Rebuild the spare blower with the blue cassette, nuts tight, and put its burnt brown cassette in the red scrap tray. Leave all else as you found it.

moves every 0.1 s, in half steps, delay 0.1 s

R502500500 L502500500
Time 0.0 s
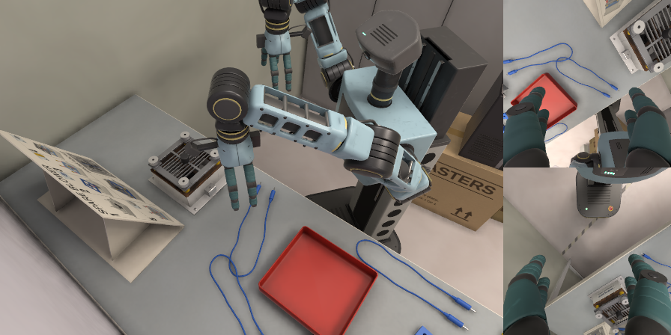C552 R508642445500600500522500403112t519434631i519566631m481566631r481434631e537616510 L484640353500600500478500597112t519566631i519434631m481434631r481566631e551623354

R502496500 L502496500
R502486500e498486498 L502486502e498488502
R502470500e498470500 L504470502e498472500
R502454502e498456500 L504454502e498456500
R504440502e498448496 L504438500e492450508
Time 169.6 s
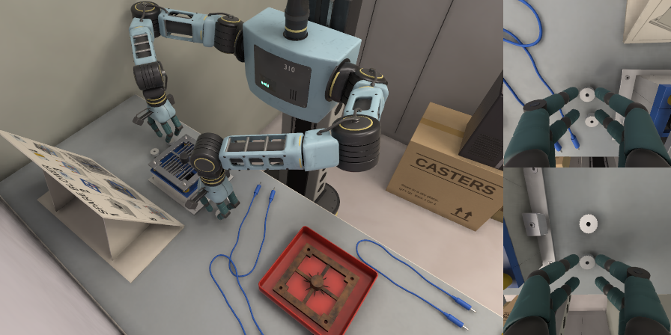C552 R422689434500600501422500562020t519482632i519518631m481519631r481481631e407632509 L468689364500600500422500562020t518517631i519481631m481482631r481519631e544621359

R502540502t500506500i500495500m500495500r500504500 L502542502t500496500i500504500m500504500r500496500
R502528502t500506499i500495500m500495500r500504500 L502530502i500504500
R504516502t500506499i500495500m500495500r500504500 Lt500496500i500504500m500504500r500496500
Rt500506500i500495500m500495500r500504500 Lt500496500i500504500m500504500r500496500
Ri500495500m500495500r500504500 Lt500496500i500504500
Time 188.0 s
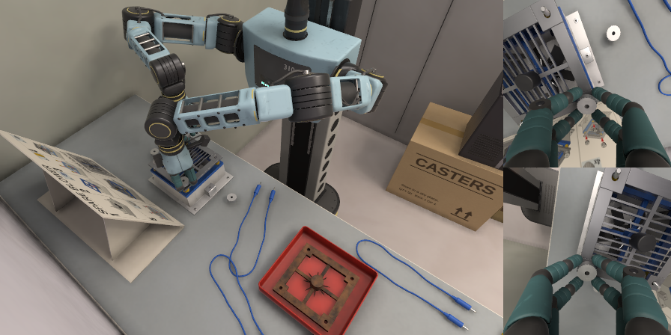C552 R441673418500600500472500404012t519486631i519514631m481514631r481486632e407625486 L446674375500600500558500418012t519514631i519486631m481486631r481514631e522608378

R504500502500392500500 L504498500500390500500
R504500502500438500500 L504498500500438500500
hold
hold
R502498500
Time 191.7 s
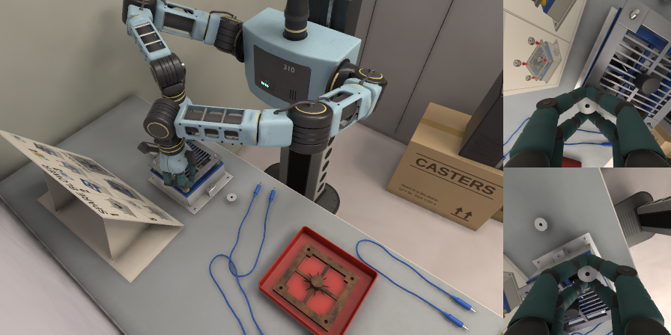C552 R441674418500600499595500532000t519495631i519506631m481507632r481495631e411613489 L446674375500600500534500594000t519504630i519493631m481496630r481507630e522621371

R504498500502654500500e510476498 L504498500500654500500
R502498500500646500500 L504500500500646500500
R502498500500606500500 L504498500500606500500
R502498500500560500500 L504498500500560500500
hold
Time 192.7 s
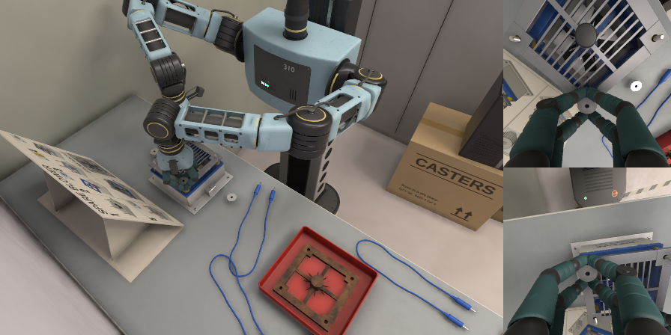C552 R441674418500600500569500428000t519495631i519506631m481507632r481495631e413609489 L446674375500600500600500509000t519504630i519493631m481496630r481507630e522624370

R502498500500380502500t500491500i500508500m500507500r500491500e494516498 L504498500500380500500t500507500i500496499m500493500r500504500e500488502
R502498502500354502500 L502498500500354502500t500509501i500493500m500491501r500507501
R502500502500344500500m500507499 L502498500500344502500i500493501
R504500502500342500500m500505499 L504500500500342500500i500493502
R504500500500342500500m500502500e492520496 L504498500500342500500i500496501m500498500
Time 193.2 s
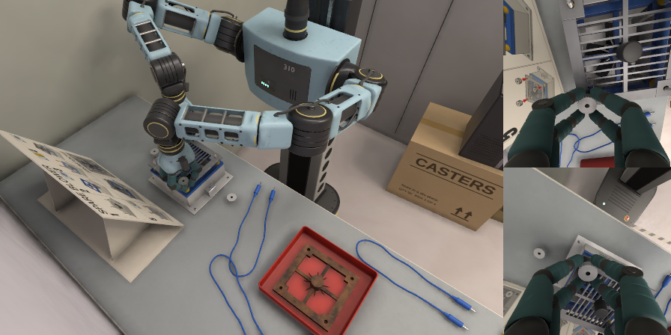C552 R441674418500600500600500494010t519487631i519513631m481512632r481488632e411612489 L446674375500600500566500575008t519513631i519489631m481488631r481512631e522622371

R502498500500340500500 L502498502500340500500i500499500
R504498500500340500500 L502498502500340500500
R504498500498340500500e494516496 L502498502500340500500e498482510
R502500502498340500500 L504498500500340500500
R502498502498340500500 L504498500498342500500
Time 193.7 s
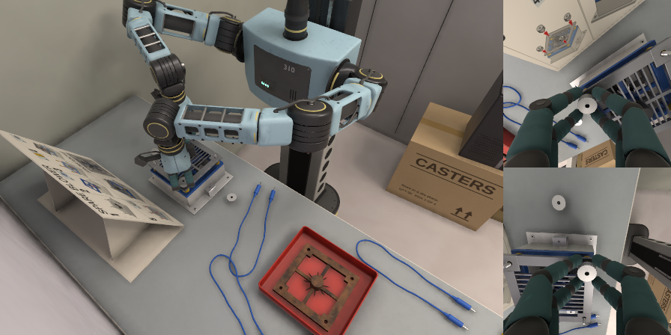C552 R441674418500600500549500587012t519486631i519514631m481515631r481486632e410616488 L446674375500600500462500592012t519514631i519486631m481486631r481514631e522620372

R502498502500342502500 L504498502500342500500
R502498500500342502500e496516492 L502498502500342500500
R502500500500342500500 L502500502500340500500
R502500500500340500500 L502498500500340500500
R502498502500340500500e496514498 L504498500500340500500
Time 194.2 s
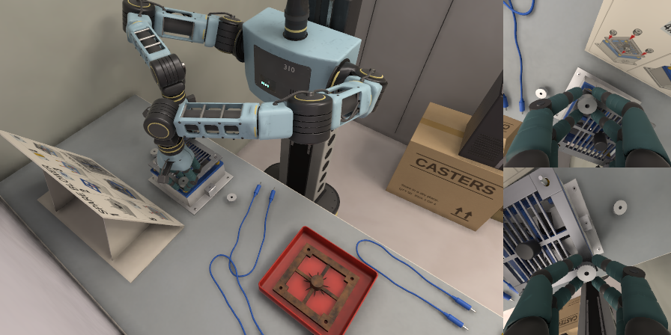C552 R441674418500600500443500582012t519486631i519514631m481514631r481486632e408620487 L446674375500600500400500506012t519514631i519486631m481486631r481514631e522617373

R502498502498340500500 L504498500500340500500
R504498500498340500500 L504498500500340500500e494480514
R504500500500340500500 L504498502500340500500
R502500500500340500500e498512494 L502498502500342500500
R502500500500342500500 L502500502500342500500
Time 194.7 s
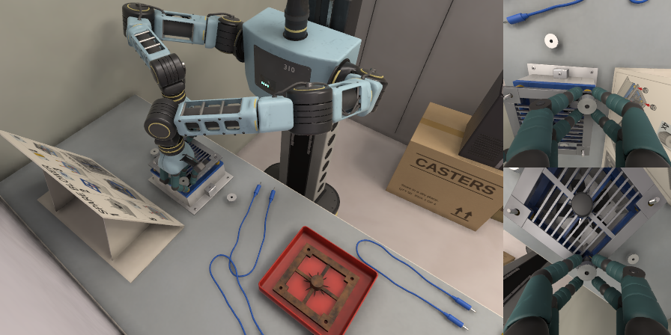C552 R441673418500600500401500484012t519486631i519514631m481514631r481486632e408623487 L446674375500600500452500412012t519514631i519486631m481486631r481514631e523613375

R502498500500342500500 L502498500500342500500
R502498502500342500500 L504498500500340500500
R502498502500340500500e498512496 L504498500500340500500
R502498500500340500500 L504498500500340500500
R504500500500366500500 L502498500500368500500
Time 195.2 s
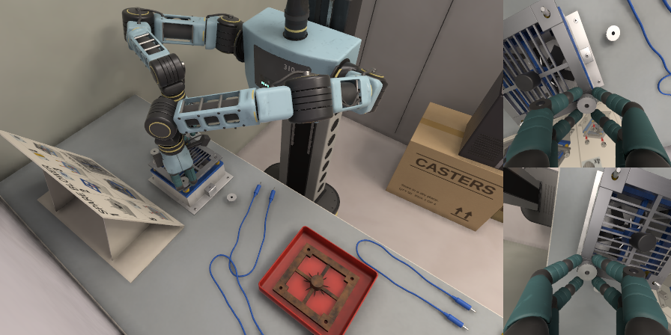C552 R441674418500600500472500404012t519486631i519514631m481514631r481486632e407626487 L446674375500600500558500418012t519514631i519486631m481486631r481514631e522608378

R504500500500416500500 L502498500500416500500
R504500500500460502500 L502498500500460500500
hold
L504500500
hold
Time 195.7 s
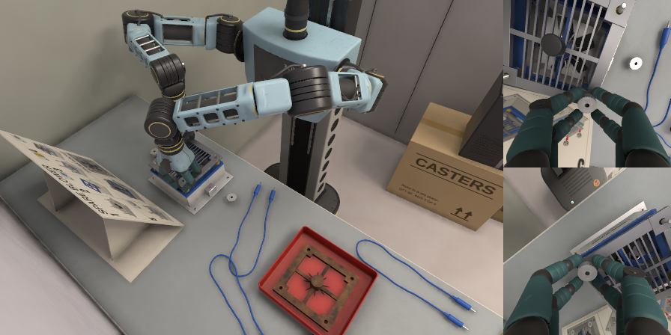C552 R441674418500600500530500405012t519486631i519514631m481514631r481486632e407627486 L446674375500600500594500465012t519514631i519486631m481486631r481514631e521606380

Rt500505500i500495500m500494500r500506500 Lt500495500i500505500m500505500r500495500
R502498502500504500500 L504498502500504502500
R502498502500508500500t500505500i500495500m500494500r500506500 L504498502500508502500t500495500i500505500m500505500r500495500
R502498500500510500500t500505500i500495500m500494500r500506500 L504498500500510500500t500495500i500505500m500505500r500495500
R502498500500514500500t500505500i500495500m500495500 L502500500500514500500t500495500i500505500m500505500r500495500
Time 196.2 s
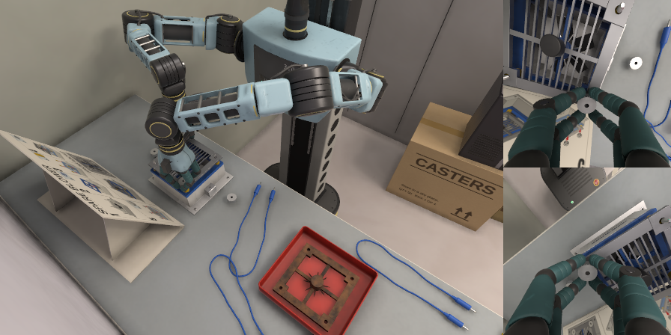C552 R441674418500600500528500404003t519491631i519510631m481509632r481492632e407627486 L446674375500600500593500463002t519509631i519491631m481491631r481509631e522606380

R502500500500520500500t500503499m500497499r500502499 L502500500500520500500t500499500i500501500m500501500r500499500
R502500500500534500500t500504498i500493497m500492497r500508497 L502500500500534500500t500496498i500507497m500507497r500493497
R502500500500570500500t500507497i500489495m500488495r500512495e502492500 L504500500500570500500t500493497i500511495m500511495r500489495
R502498500500608500500t500505499i500493497m500492497r500509497 L502498500500608500500i500510496m500509496r500490496
R502498500500636500500t499504498i500493497m500491496r500509496 L504498500500636500500i500510496m500510496r500490496e500518488
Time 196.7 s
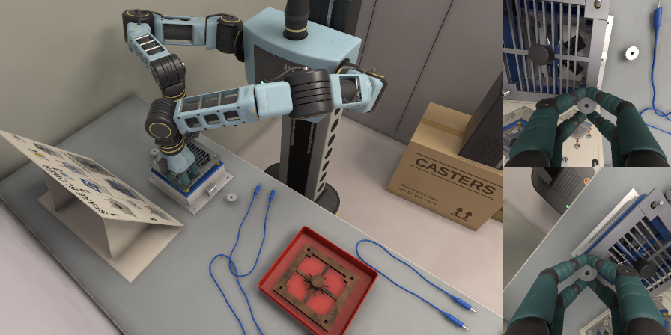C552 R441674418500600500502500400000t519496630i519505630m481507632r481495632e407627486 L446674375500600500579500439000t519505631i519493631m481494631r481506631e522607379

R502498502500650500500t499504498i500493497m500489495r500510495 L502498502500648500500t500494497i500512495m500511495r500489495
R502498502500654500500t499505498m500488495e502486504 L502498502500654500500t500493497i500513494m500512495r500488494
R502498502500654500500t500507497i500491496m500486494r500513494 L502500502500654500500t500492496i500514493m500513493r500486493
R502498502500654500500t500508497i500489495m500485493r500514493 L504498502500654500500
R502498502500654500500t500508496i500489494m500484492r500515493e504484502 L504498502500654500500
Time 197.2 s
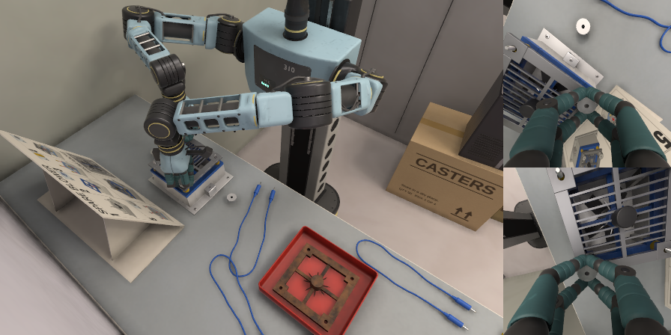C552 R441674418500600500415500448000t519495631i519504630m481506632r481495632e407624487 L446674375500600500488500401000t519505631i519493631m481495631r481506631e522611377

R502498502500656500500i500490495m500485493r500514493 L504498500500654500500
R502498502500656500500m500486493r500513493 L504498500500656500500m500512494
R502498502500656502500i500489494m500485493r500514493 L504498500500656500500
R502498502500654502500i500488494e504482502 L504500500500654500500
R504500500500654500500r500515493 L504498500500654502500
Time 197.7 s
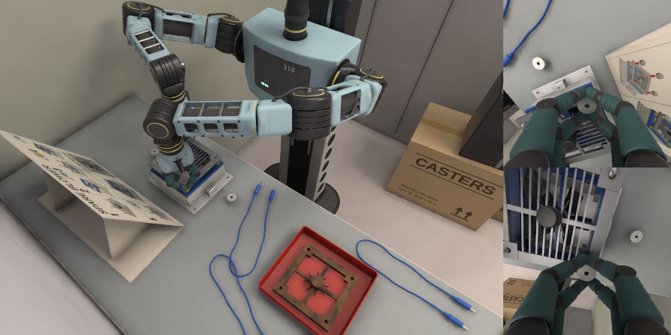C552 R441674418500600500414500552000t519494631i519505631m481506632r481495632e408622487 L446674375501600500406501465000t519504630i519493631m481495631r481506631e522615374

R504498500500654500500m500486493r500514493 L504498500500654502500
R502500500500654500500e506482500 L504498500500654502500
R502498500500656500500i500488494r500512494 L504500500500654500500
R502498500500656500500 L504498500500656500500e498512498
R502498500500656500500 L504500500500656500500
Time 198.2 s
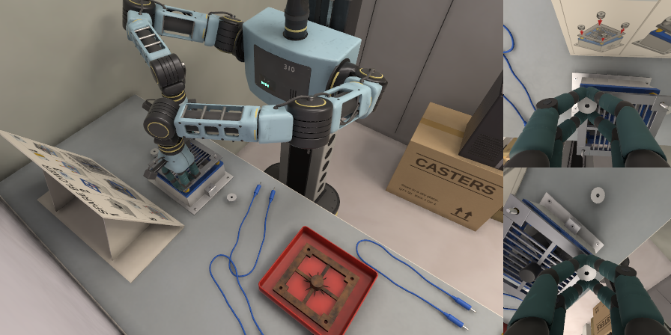C552 R441674418500600499506501600000t519494631i519505631m481505631r481498631e409618488 L446674375500600500425500566000t519505630i519493631m481495631r481506631e522619372

R502498500502654500500e508478500 L504500500500656500500
R502500500502654500500 L504498500500654500500
R502498500502654500500 L504498500500654500500
R502500502500654500500 L504498500500654500500
R502500502500656500500 L502500500500654500500
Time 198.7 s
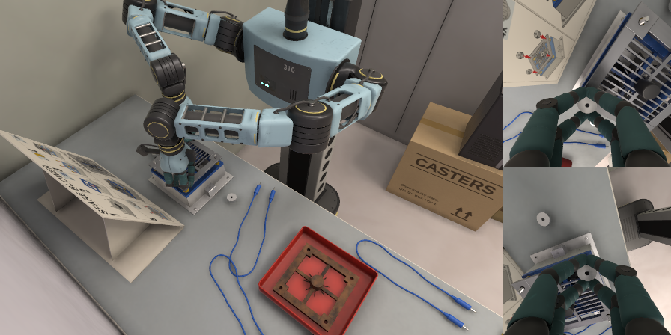C552 R441674418500600500591500542000t519494631i519505631m481505632r481498631e410614488 L446674375500600500524500597000t519504630i519493631m481495631r481506631e522621371

R502498502500656500500e510478500 L504500500500656500500
R502498502500654500500 L504498500500656500500
R502498502500646500500 L504498500500648500500
R502500502500606500500 L504498500500606500500
R502498502500560500500 L504498500500560500500
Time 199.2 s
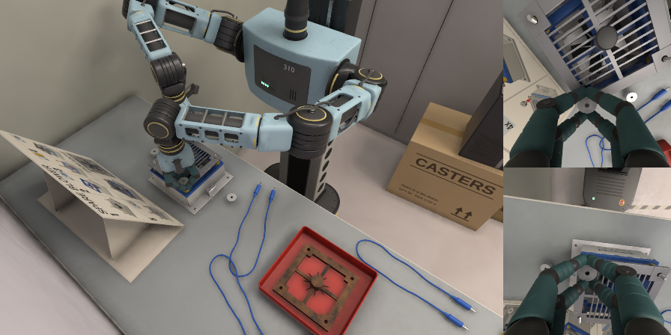C552 R441674418500600500581500441000t519494631i519505631m481506632r481498631e412610489 L446674375500600500597500526000t519504630i519493631m481495631r481506631e522624370

hold
hold
hold
hold
R502500500500450500500t499508496i500489494m500486493r500510494 L502498500500448500500t499494497i500512494m500511495r500488494
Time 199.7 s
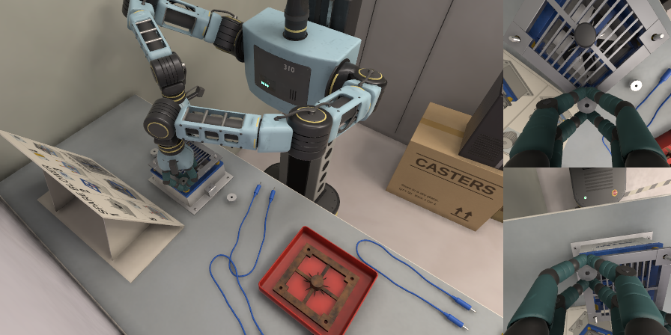C552 R441674418500600500569500428000t519494631i519505631m481506632r481498631e413609489 L446674375500600500600500509000t519504630i519493631m481495631r481506631e522625370

R502498500500400500500t499501498i500497497m500495496r500501497e496512496 L504498500500398500500t499500499i500505497m500503498r500496497e498488504
R502498502500360500500t499494500i500505500m500505499r500491500 L502498500500360500500t500507500i500496499m500495500r500505499
R502498502500346500500t500491500i500508500m500510500r500489500 L504498500500344500500t500511501i500490501m500490501r500510501
R504498502500342502500t500490502i500509501m500511501r500488502 L504498500500340502500t500510501i500489501m500489501r500512501
R504498502500340502500t500494501m500510501r500490501e492520494 L504498500500340502500t500507501i500490502r500510502
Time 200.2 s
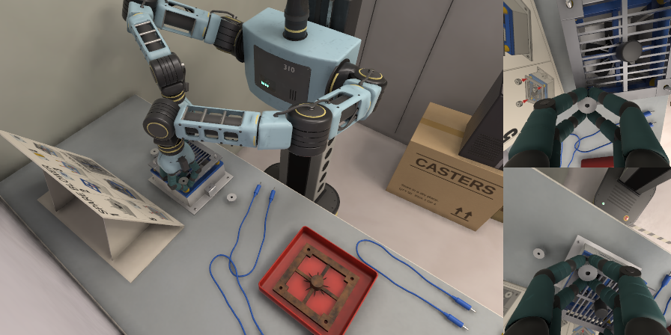C552 R440674418500600500600500494006t519489631i519511631m481509630r481491630e411612489 L446674375500600500567500574004t519511630i519491630m481490631r481510630e522623371

R504500500500340502500t500498500i500502500r500496500 L502498502500340502500t500502500i500495501m500497500r500504500
R502498500500340500500t500501500m500501500r500499500 L502498502500340500500i500499500r500500501
R502500500500342500500t500501500m500498500r500501500e494518496 L502498502500340500500t500499500i500501500m500501500r500498500
R502500500500342500500 L502498502500340500500t500499500e498486508
R502498500498340500500r500501500 L504498500500340500500
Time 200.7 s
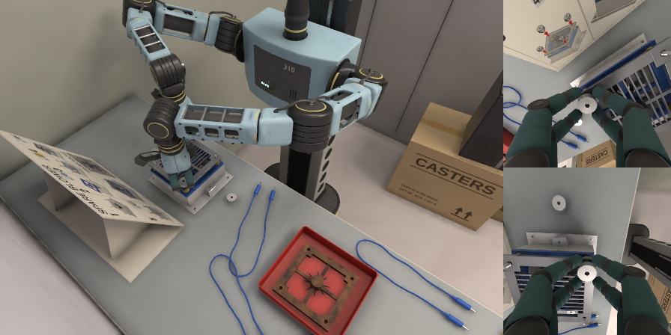C552 R441674418500600500549500587013t519486631i519514631m481515631r481485631e410616488 L446674375500600500462500592014t519515631i519485631m481485631r481515631e522621371

R504498500500340500500 L504498500500340500500i500501500
R504498502498340500500 L504500500500342500500
R502500502500342500500e496516496 L502500502500342500500e496482512
R502500502498342500500 L502498502500342500500
R502498500500340500500 L502498502500340500500
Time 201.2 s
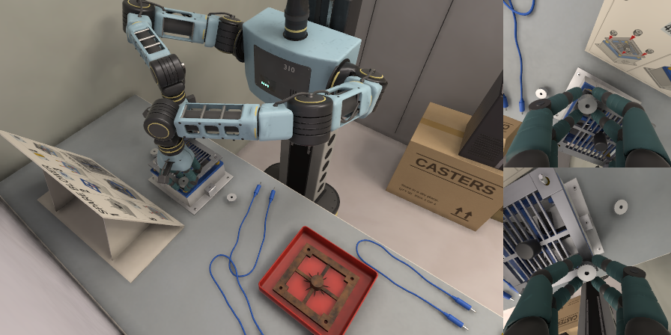C552 R441674418500600500443500582013t519486631i519514631m481514631r481486631e408620488 L446674375500600500400500506012t519514631i519486631m481486631r481514631e523617373

R502498502500340500500 L504498500500340500500
R502498500500340500500e496512496 L504498500500340500500
R502500500498342500500 L504498500500340500500
R502498500498342500500 L502498500500340500500
R504500502500340500500 L502498502500340500500
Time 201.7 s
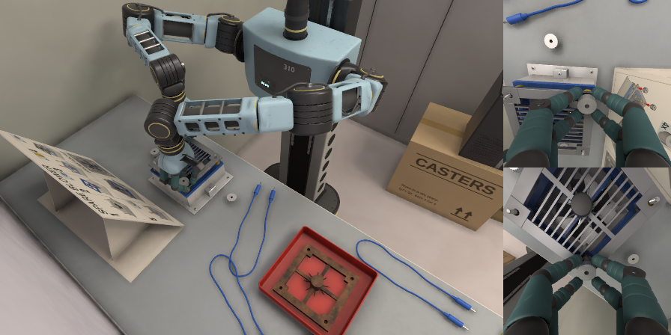C552 R441674418500600500401500484013t519486631i519514631m481514631r481486631e408623487 L446674375500600500452500412012t519514631i519486631m481486631r481514631e523613375

R504498500500340500500e498512496 L502498502500342500500
R502500500500340500500 L504498500500342500500e494480520
R502498500500340500500 L504498500500340500500
R502498500500340500500 L504498500500340500500
R502498500500350500500 L502498500500348500500
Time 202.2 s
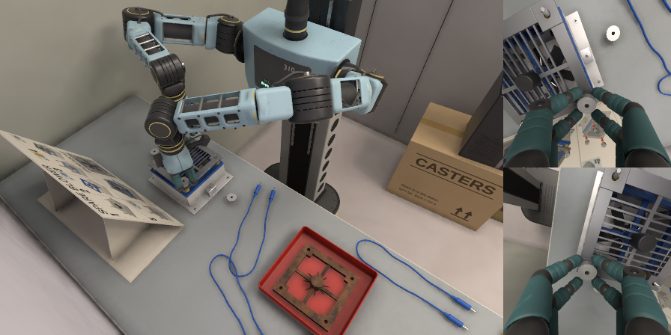C552 R441674418500600500472500404013t519486631i519514631m481514631r481486631e407625487 L446674375500600500558500418012t519514631i519486631m481486631r481514631e522609378

R502500500500390500500 L502498500500390500500
hold
hold
L504500500
hold
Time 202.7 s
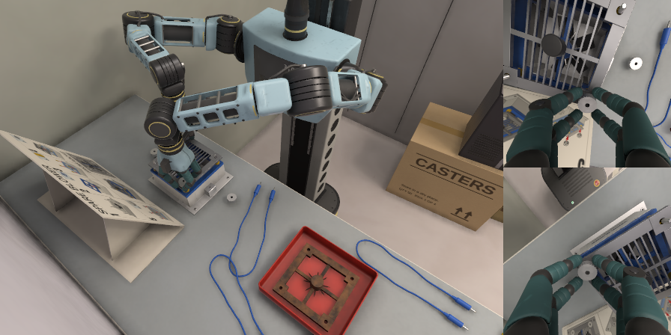C552 R441674418500600500530500405013t519486631i519514631m481514631r481486631e407628486 L446674375500600500593500465012t519514631i519486631m481486631r481514631e521606381

hold
R504498502500504500500t500505500i500495500m500495500r500505500 L504500500500504500500t500496500i500505500m500505500r500495500
R504498502500508500500e502490500 L504498500500508500500
R504498502500510500500t500506500m500495500r500505500e502490500 L504498500500510502500t500496500m500505500r500495500
R502498500500514500500t500506500i500495500m500495500r500505500e500494502 L504498500500512502500t500496500i500505500m500505500r500495500
R502498500500520500500t500505500i500495500m500495500r500505500 L504500500500520500500t500496500i500505500m500505500r500495500
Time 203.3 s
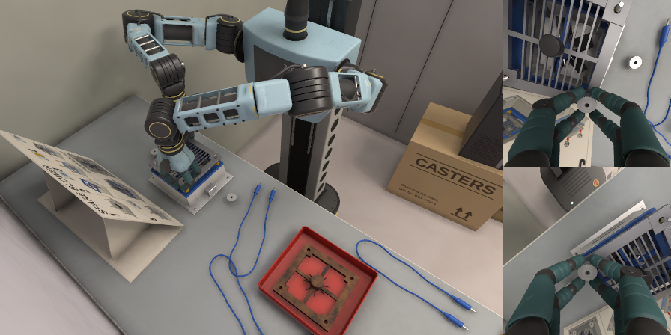C552 R441674418500600500527500404004t519491631i519510631m481510631r481490631e407627486 L446674375500600500592500462005t519511631i519490631m481490631r481510631e522606380

R502498500500534502500i500495500m500495500r500505500 L502500502500534500500t500496500i500505500m500505500r500495500
R502500500500570502500t500503498i500497498m500496498r500503498 L502500502500570500500i500501500m500502500r500498500
R502500500500608500500t500508496i500490495m500489494r500509495 L502500500500608500500t500497498i500507496m500507496r500493496
R502500500500636500500t500512493i500484491m500482490r500516491e502490502 L504500500500636500500t500493496i500513493m500512493r500486493
R502498500500648500500t500515492i500479488m500479487r500520488 L502500500500648500500t500490494i500520489m500518490r500480489
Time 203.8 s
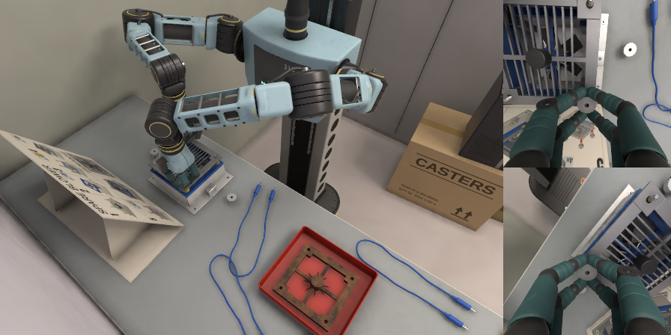C552 R441674418500600500493500400000t519494631i519507631m481507631r481494631e407626486 L446674375500600500574500433000t519507631i519492632m481494631r481507632e522608379

R502498500500652500500 L504498500500652500500t500489494i500520489m500519489r500479488
R502498500500654500500e504484500 L504498500500654500500t500489494i500521488m500520488r500479487
R502498502500656500500 L504498500500656500500r500479487
R502498502500656502500 L504498500500656500500
R502498502500656502500 L504498500500654500500e498516492
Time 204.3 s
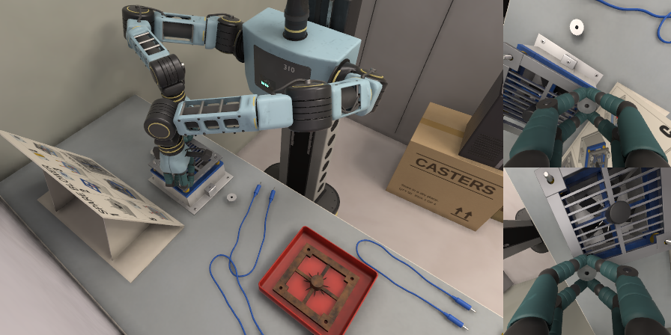C552 R441674418500600500410501457000t519495630i519506630m481505630r481495630e408624487 L446674375500600500477500403000t519505629i519494630m481495630r481506631e522612375

R502498500500654500500 L504498500500654500500
R502498502500654500500e506482500 L504498500500654500500
R502498502500654500500 L504498500500654500500
R502498500500654502500 L504498500500654502500
R502498500500656502500m500482490r500517490 L504498500500654502500
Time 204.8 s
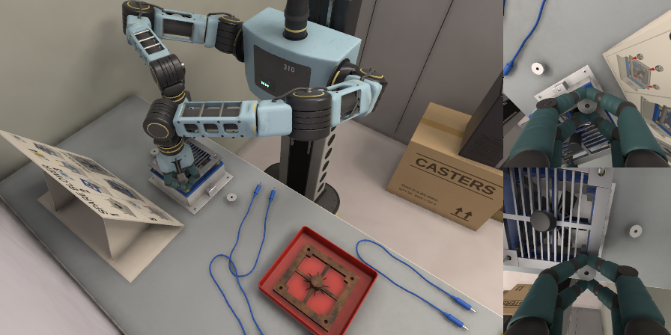C552 R441674418501600500420500560000t519495630i519506630m481504629r481497629e408621488 L446674375501600500403501475000t519505629i519494630m481495630r481506631e522616374

R502498500500656500500e506482500 L504498500500656502500
R502498500500656500500 L502498500500656500500
R502498500500654500500m500481489 L502498500500656500500
R502498500500654500500 L504498500500654500500
R502498502500654500500e508480500 L504498500500654502500
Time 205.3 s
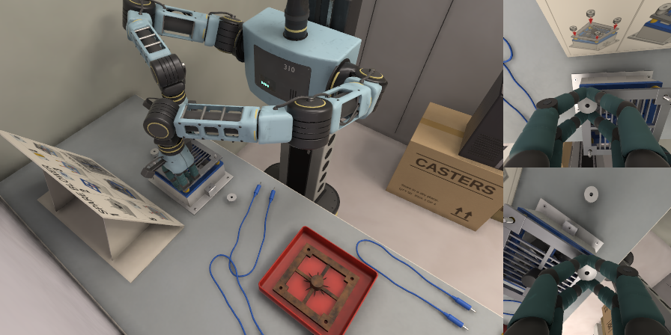C552 R441674418500600500516500599000t519495630i519506630m481505630r481497629e409618488 L446674375501600500433501574000t519505629i519494630m481496630r481506631e522620372

R502498502500656500500 L502498500500654500500m500519489
R502498502502656500500r500516491 L502498504500656500500e496508500
R502498502500656500500 L502498504500656500500
R500498500500654500500m500478487e510478498 L504498502500656500500r500479488
R500498502500654500500 L504500504500656500500t499492496
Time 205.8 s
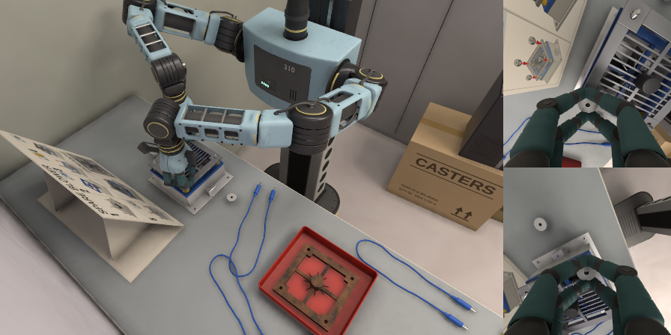C552 R441674418500600500595500531000t519497629i519503629m481508631r481498628e411614488 L446674375500600500534500594000t520502628i519494630m481497629r481506630e522622371

R504498502500654500500 L506500504500656500500
R504498502500648500500t499509496i500490495m500484492r500508496 L504500502500648500500
R502498502500608500500t499511495i500489494m500482491 L504500500500606500500t499493497i500520490m500516492r500479489
R502498502500562500500t499513494i500486492m500480489r500510494 L504500500500560500500t499493497i500521489m500516491r500479488
Rt499515492i500484491m500476487r500512493 Li500521488
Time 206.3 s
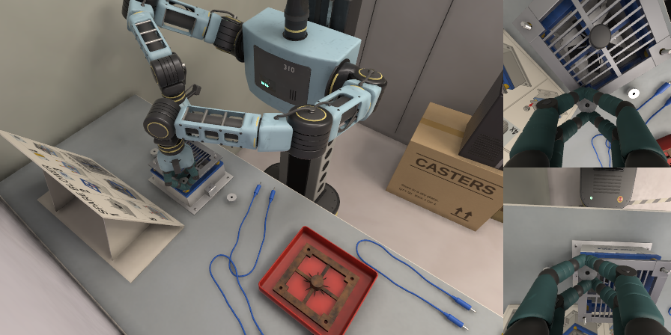C552 R441674418500600500577500436000t519494631i519503629m481509632r481501627e412610489 L445674375500600500598500520000t519501627i519494631m481499628r481506631e522624370

Ri500483490m500475486r500512493 L504500500t499493497i500523487r500477487
Lm500516490r500476486
hold
R504498502500500500500 Li500524486
Rt500513493i500486492m500478488r500509495 Lt499495497i500521488m500514492r500479488
R504496502t500502497i500498497m500491494r500497500 L504498500t499505501i500508494m500501498r500492494
R504492502500476500500t500489499i500513501m500506498r500482503e502496500 L506494500500482500500t499517503i500492499m500486502r500508499
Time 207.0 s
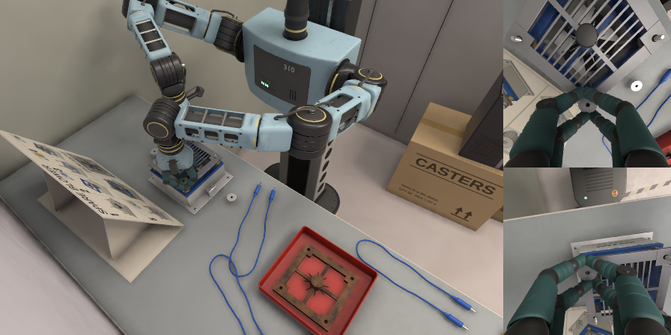C552 R441674418500600500569500428000t519494631i519504629m481510632r481501627e412610489 L445674375500600500600500509000t519501628i519492632m481498629r481508632e522624370

R504486502500432500500t499485500i500518502m500512499r500477504 L506486500500450500500t499521503i500486499m500480502r500514499
R500472502500392500500i500521503r500473505 L510474500500420500500t499523504
R498460502500368500500t500492501i500519502r500474504 L512462502500404500500t499515502m500487501
R478460502500358500500i500507501r500490502 L528460502500398500500t500504500m500495500
R450470507500356500500i500501500m500501500r500499500e488522520 L554470503500396500500t500499500m500498500e548468475
